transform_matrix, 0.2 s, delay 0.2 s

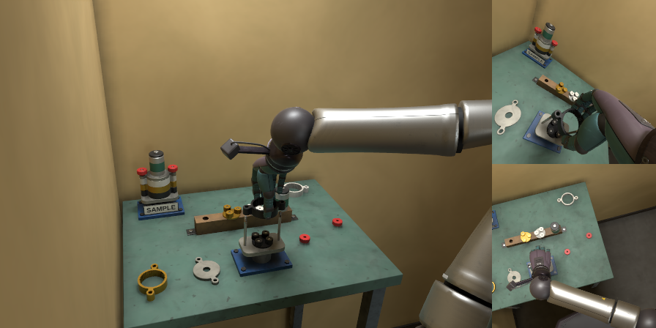R 483 40 150, 0 0 -100, 96 -27 0, 52, tips 15 14 124, 21 80 125, 3 81 125, -12 74 122, -28 76 109. Base. Camera -135 406 585, 80 -42 -43, -45 -89 2
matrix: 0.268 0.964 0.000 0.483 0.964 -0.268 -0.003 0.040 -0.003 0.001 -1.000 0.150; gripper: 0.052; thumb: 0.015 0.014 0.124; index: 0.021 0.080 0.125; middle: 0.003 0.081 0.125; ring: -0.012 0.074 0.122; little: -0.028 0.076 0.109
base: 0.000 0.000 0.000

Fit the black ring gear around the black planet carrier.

matrix: 0.267 0.964 0.000 0.483 0.964 -0.267 -0.004 0.041 -0.004 0.001 -1.000 0.140; gripper: 0.037; thumb: 0.016 0.030 0.122; index: 0.020 0.069 0.124; middle: 0.004 0.075 0.124; little: -0.028 0.077 0.109
